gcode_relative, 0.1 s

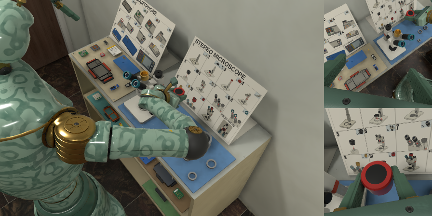R 546 -227 195, 82 -4 -57, -5 -100 0, 47. L 453 175 496, 40 -46 -80, -85 -50 -14, 110. Base. Camera -123 -657 1139, 48 37 -80, 61 -79 0

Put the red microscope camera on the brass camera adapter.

T1 G91 G1 X-2.2 Y14.9 Z12.8 A0.2 B-0.3 C4.1 S36.8
